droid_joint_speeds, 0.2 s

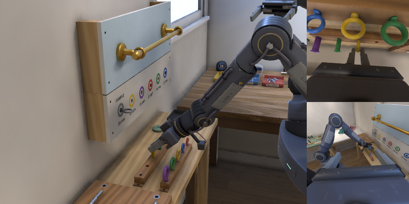R joints -21 -49 -15 113 23 73 127, 223 -210 458, 53 77 -35, 82 -58 -2, 110. L joints -24 50 -12 100 27 -15 -35, 623 33 67, 72 -21 -66, 29 96 0, 16. Torso joints 474. Camera 519 1079 638, 9 -93 -36, -100 -9 -3

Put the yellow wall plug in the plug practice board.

[0.00, 0.00, 0.00, 0.00, 0.00, 0.00, 0.00, 0.00, -0.25, -0.22, -0.22, 0.04, 0.18, 0.18, -0.02, 1.00, 0.000]
